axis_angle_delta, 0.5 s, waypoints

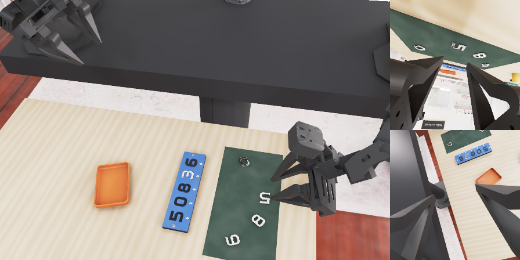R 311 -221 234, 6 58 -81, 99 -10 1, 66. L 427 166 47, 7 -72 -69, 100 8 1, 38. Camera 765 116 607, -61 -18 -77, -22 97 -5

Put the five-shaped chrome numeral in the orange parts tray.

right position: 0.0 0.0 0.0
left position: -0.3 0.0 -1.7; rotation: 0.65 0.46 -0.60 0.7
